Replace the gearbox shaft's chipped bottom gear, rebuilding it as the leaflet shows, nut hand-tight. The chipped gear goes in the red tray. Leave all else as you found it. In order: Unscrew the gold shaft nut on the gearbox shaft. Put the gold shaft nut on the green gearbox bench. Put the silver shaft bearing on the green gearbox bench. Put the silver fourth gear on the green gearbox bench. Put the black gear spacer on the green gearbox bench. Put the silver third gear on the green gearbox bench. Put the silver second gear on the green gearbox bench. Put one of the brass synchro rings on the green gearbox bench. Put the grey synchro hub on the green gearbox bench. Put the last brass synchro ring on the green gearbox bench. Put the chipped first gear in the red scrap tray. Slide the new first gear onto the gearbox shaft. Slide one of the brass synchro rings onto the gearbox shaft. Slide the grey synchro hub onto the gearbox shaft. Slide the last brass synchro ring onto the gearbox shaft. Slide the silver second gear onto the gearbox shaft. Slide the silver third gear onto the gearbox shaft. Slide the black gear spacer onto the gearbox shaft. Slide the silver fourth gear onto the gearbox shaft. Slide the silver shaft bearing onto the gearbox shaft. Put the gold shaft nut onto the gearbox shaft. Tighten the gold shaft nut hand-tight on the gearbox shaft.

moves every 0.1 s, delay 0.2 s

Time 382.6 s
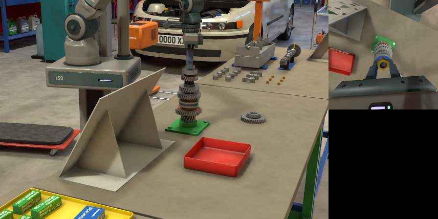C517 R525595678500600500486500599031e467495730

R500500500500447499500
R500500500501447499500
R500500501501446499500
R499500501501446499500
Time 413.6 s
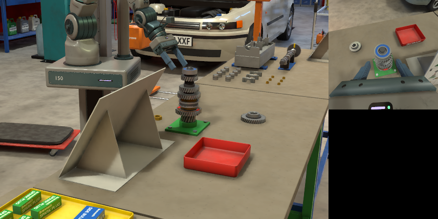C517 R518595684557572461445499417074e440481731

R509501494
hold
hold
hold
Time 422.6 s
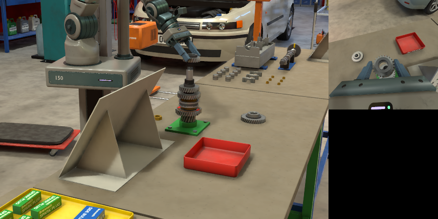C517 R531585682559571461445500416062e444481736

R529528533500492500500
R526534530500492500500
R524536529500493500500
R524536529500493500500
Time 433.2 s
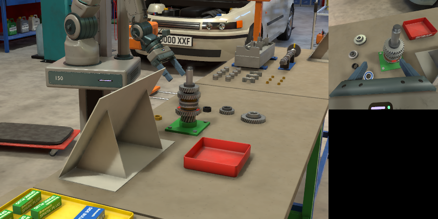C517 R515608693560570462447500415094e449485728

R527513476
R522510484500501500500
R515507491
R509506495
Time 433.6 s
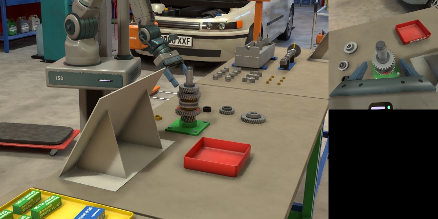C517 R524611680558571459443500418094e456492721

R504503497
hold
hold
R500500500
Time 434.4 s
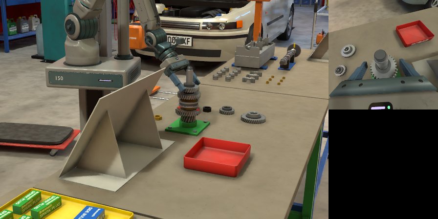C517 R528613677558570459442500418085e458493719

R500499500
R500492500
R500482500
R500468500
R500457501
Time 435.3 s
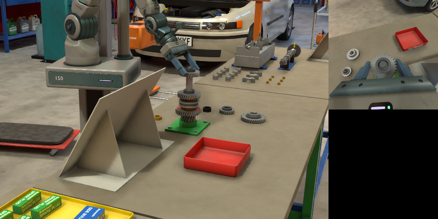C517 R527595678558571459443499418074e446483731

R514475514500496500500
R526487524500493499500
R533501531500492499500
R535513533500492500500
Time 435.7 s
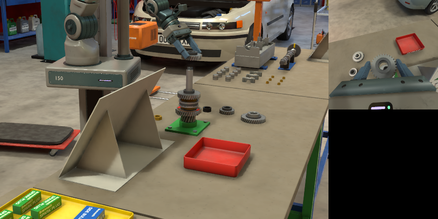C517 R532582682559571462446500416074e443480738

R533524532500492500500
R532529531500493500500
R530531530500493500500
R529531530500493499500
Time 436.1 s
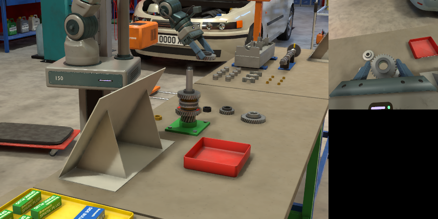C517 R545588694563571468455500410074e452484738

R529532529500494499500
R529532529500494500500
R530531530500493500500
R529531530500493499500
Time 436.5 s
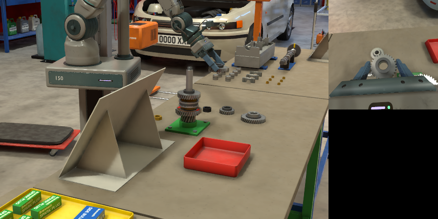C517 R561604708566571475466500406074e471495737

R529531529500494499500
R529531529500494500500
R530531529500494500500
R529531529500493499500
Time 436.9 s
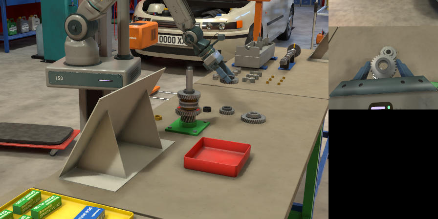C517 R573616719568571481474500403074e481504738

R529531529500493499500
R529531528500494500500
R528532528500494500500
R524532524500495499500
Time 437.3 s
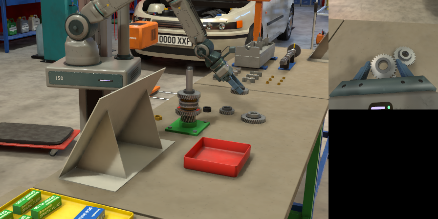C517 R586631731570571488484500401074e493519741

R514530515500497499500
R506525507500498500500
R501518501
R499511499
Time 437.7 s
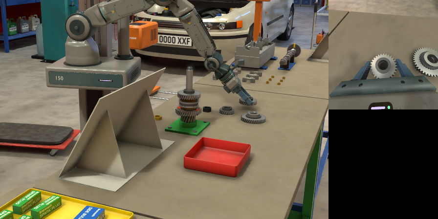C517 R597647742570571493491499400074e503537745

R499505499
hold
hold
R499505499500500500520
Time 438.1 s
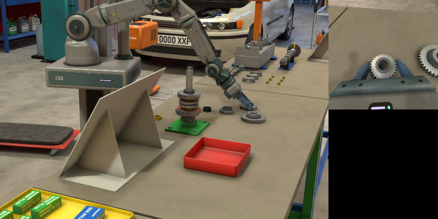C517 R597650742571570494492500400074e503539744

hold
R499504499500500501500
hold
R497498500
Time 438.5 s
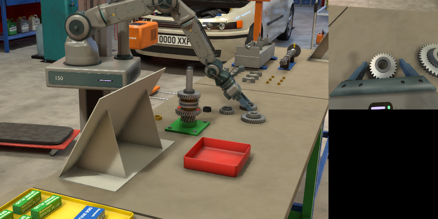C517 R597651742571570494492500400094e503539744

R494491500
R487481499
R478472498500501500500
R469469493500503500500
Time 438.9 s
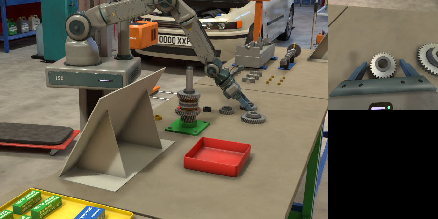C517 R595649742571571494492500400094e502535743

R462472486500506500500
R457478480500507500503
R455483477500508500500e480469497
R455485475500508501500e480472497
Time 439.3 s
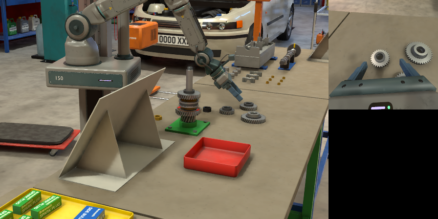C517 R583638739570570491487500401094e496522743

R455485475500509501500e480474495
R454485475500509500500
R454485475500509500500
R454485475499508501503
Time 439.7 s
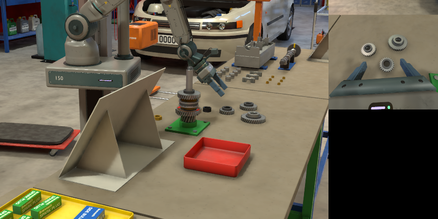C517 R561630728568571481473500404097e484507739

R455485475499508501500
R455485475500508500500
R455485475500508500500
R454485475500508500503
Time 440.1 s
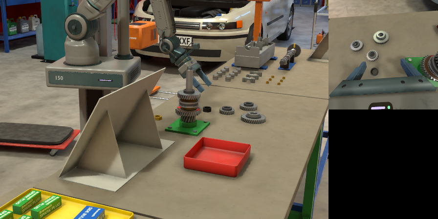C517 R542623717565571473462499407100e474498736

R454486476500507500500
R456486474500507500500
R459486470500508500500
R472491465500507500503
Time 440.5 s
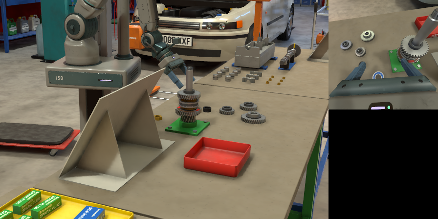C517 R521617707562571466452500412103e461490732

R492499458500506501500
R513506457500505501500
R529511464
R532511474
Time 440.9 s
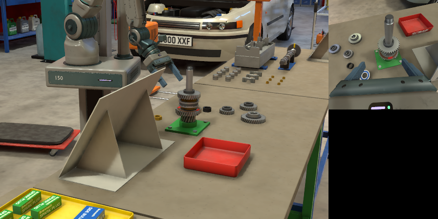C517 R513614690558571460443500417106e457490726

R527509481
R520507487
R513506492
R507505496
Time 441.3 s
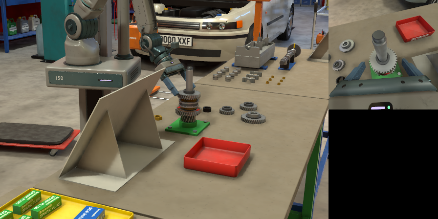C517 R524618680557571459442499418106e463495721

R503502498
hold
hold
hold
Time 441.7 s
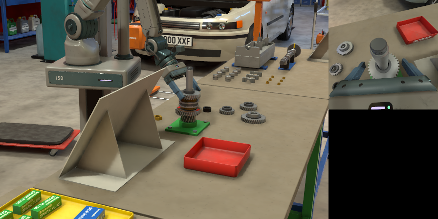C517 R528620677557571459443499418106e465498720

R500500500500500499467
hold
hold
hold
R499495501
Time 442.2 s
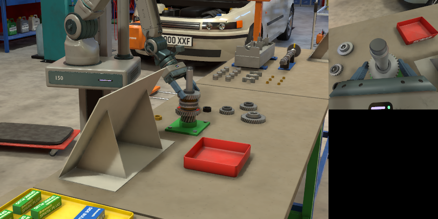C517 R528620677558570459443500418086e465498719

R499487501
R500472500
R499457501
R499449501
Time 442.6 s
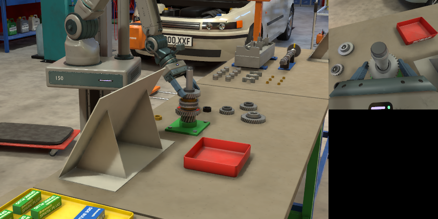C517 R528615677558571459443500418086e462494722

R499446501
R499445500500499499500
R499451500
R501459502
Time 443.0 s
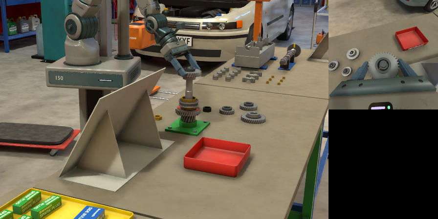C517 R527594678558571460443500418086e448483732

R505464508500499499500
R511473519500496499500
R519487534499492499500
R524503544499490500500
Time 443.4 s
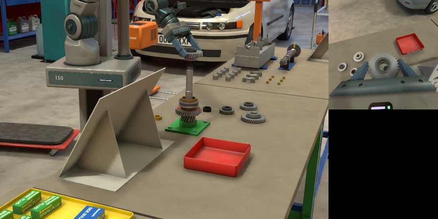C517 R529579681559571462445501416086e440479739

R525516546500490500500
R523524543500491500500
R522527542500491500500
R522528542500491499500
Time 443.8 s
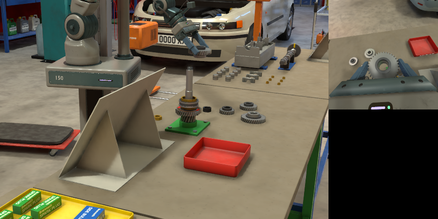C517 R539584698564571469456500410086e444479742

R522529542500491499500
R521529541500491500500
R521528542500492500500e532518510
R521528542500492500500e531519511
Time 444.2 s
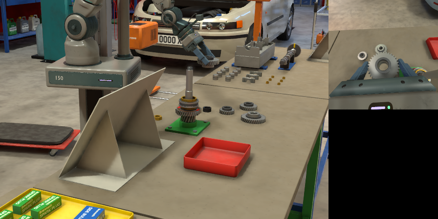C517 R551599718568571479471500404086e461487743

R521529542500491500500e531521510
R521528541500491499500
R521528541500491499500
R521528541500492500500
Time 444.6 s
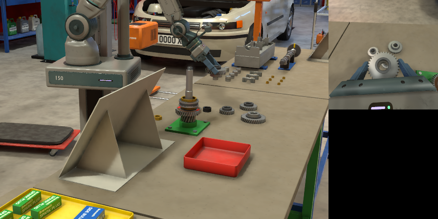C517 R561612736570571488483500401086e475496747

R521528541500492500500
R521528542500491500500
R521528541500491499500
R520529540500492499500
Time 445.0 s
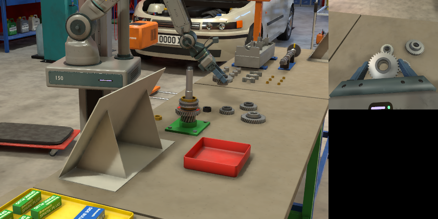C517 R570624752570571496494500400086e484505752

R519530539500492500500
R515529531500493500500
R508527516
R503522505501499499500
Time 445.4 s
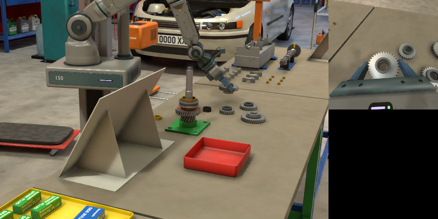C517 R580640770570571505508500400086e497522759

R500515501
R499508499
hold
hold
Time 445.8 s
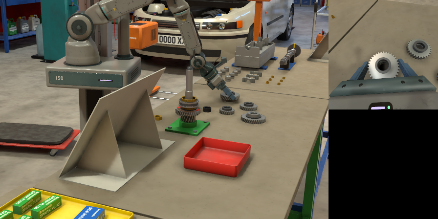C517 R581648772571570506509500400086e500529759

R499503500500500500520
hold
hold
hold
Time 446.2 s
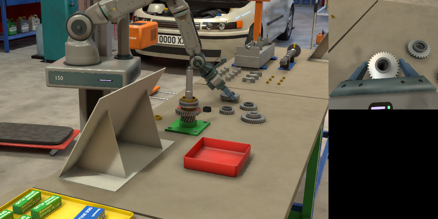C517 R581648772571570506509500400106e500529759

R499498500
R495493500
R491485498
R483475494
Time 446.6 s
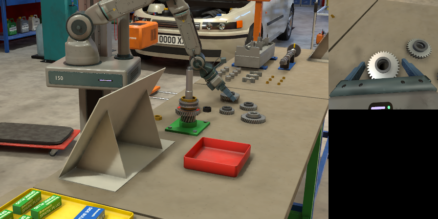C517 R580647772571570506509500400106e500528759

R475469488500502500496
R470473476500505500500
R468480464500507500492
R468487457500508501500
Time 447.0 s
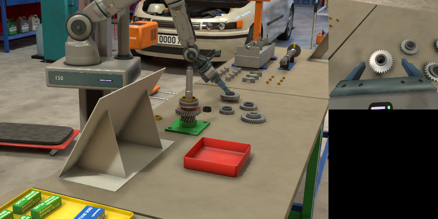C517 R571636766571570504505500400102e493515756

R469490456500509500497
R469491456500509500500e486485485
R468491456500509500496e485485486
R468491456500510500500e485486483
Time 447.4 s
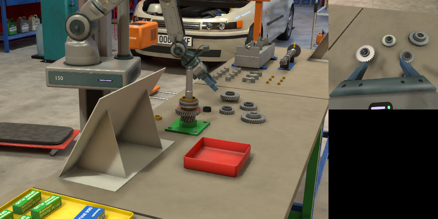C517 R556631748571570495492501400095e486507748

R468491455499510500497
R468492455499510501500
R468491456500511500497
R468491456500512500500
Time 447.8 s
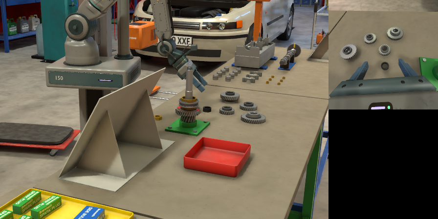C517 R542627728569570484478500402088e479501740

R468491455500512500496
R468491456500512500500
R468492455500512500496
R470492454500512500500
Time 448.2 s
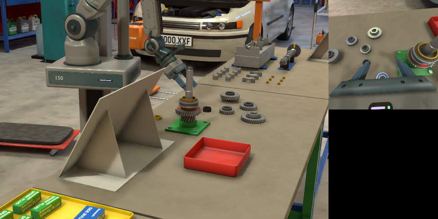C517 R528623709566570473461501408081e471497732

R475492454500512500500
R492496454500510500500
R510501456500507501500e503507489
R520504467500504501500
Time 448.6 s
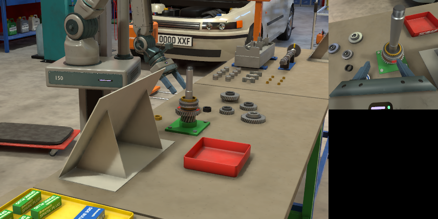C517 R518620692561570463447501415077e465494727

R522503480
R516504488
R511505493
R505503497
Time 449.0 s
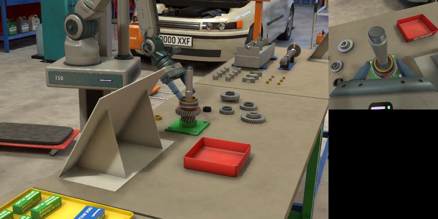C517 R526622679558571460443500418077e467498723

R502500500
R500499500
hold
R500500500500500500465
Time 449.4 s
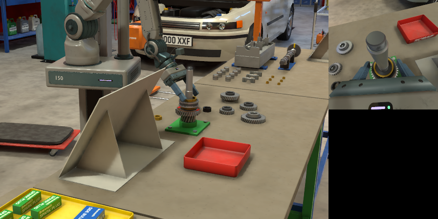C517 R528623678558571460443500418077e469500721

hold
hold
hold
R500499500
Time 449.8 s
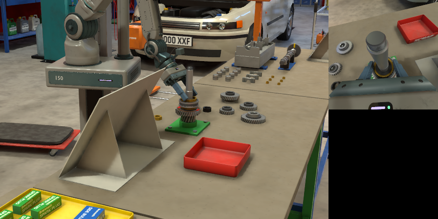C517 R528623677558571460443500418056e469500721

R500492500
R500482500
R499467500
R499456500
R499450500500501500500
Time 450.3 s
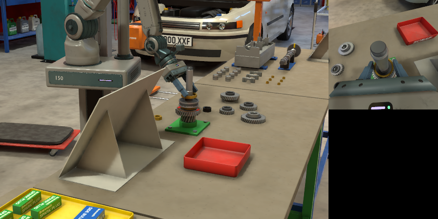C517 R528615677558571460443500418056e464495724

R499449500
R500454500
R501461502
R505469510500497500500
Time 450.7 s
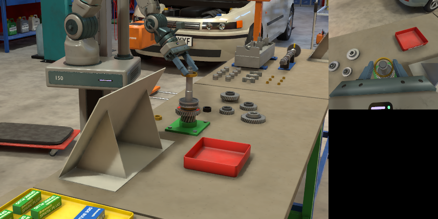C517 R527594678558571459442500418056e450484734

R509477521500495500500
R513492534500493500500
R517508545500490500500
R518522546500490499500
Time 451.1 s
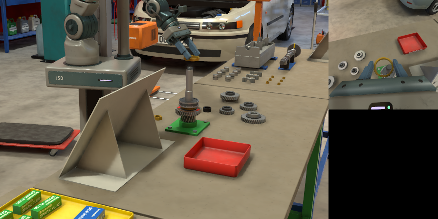C517 R531585686560571463448500415056e444480740

R517530543500490499500
R516535541500491500500
R515536540500491500500
R514536540500491500500
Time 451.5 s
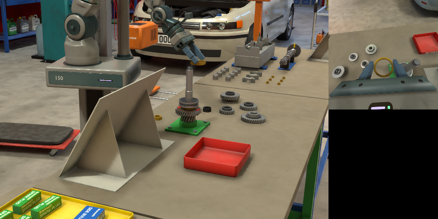C517 R539596705565570472461500408056e454484741

R514536539500491500500e534520506
R515536539500491500500
R515536539500492500500
R514535539500492500500
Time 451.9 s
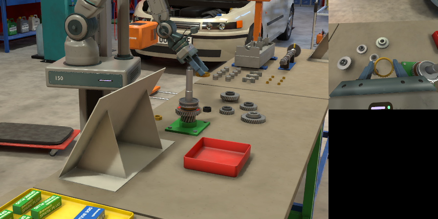C517 R546613722568570481474500404056e469492743

R514535540500491500500
R514536540500491500500
R514536539500491500500
R513537537500492500500
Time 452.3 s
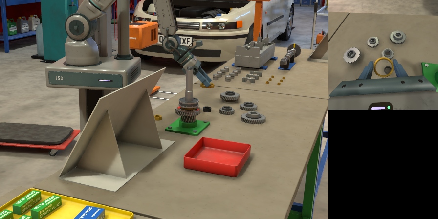C517 R552626738570571489485500401056e479501746

R512536534500493500500
R507534522500495500500
R503529510
R500521503
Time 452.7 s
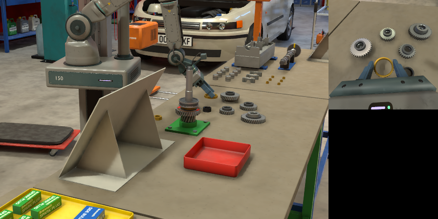C517 R558642753571571497496500400056e492515751

R500513501
R499506500
hold
R499502499500500500500
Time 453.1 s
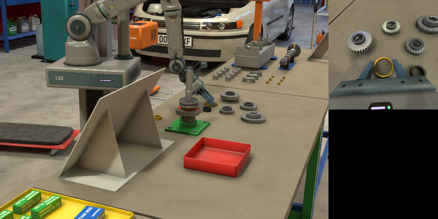C517 R558650754571570498497500400056e498524751

hold
hold
R499502499500500501520
hold
hold
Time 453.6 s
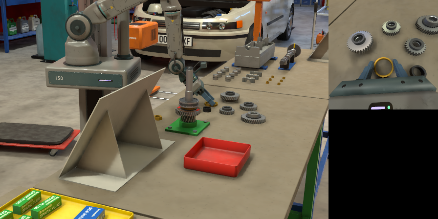C517 R558651754571570498497500400059e498524751

R500499500
R500498500
R497492500
R493484500e492485503
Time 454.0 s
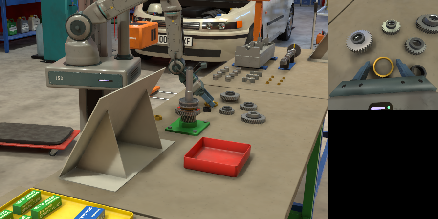C517 R558651754571571498497500400076e498524751

R488473499e485475503
R483465496500500500503e478467500
R478463486500503500500
R473467476500506500500
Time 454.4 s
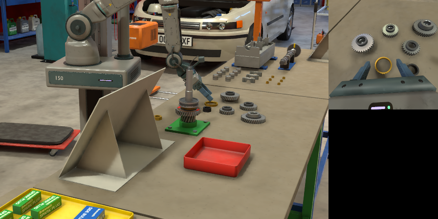C517 R553640753571571498497500400079e491513752

R471476466500508500500
R471484460500510500504
R471489456500511500500
R470490456500511500503
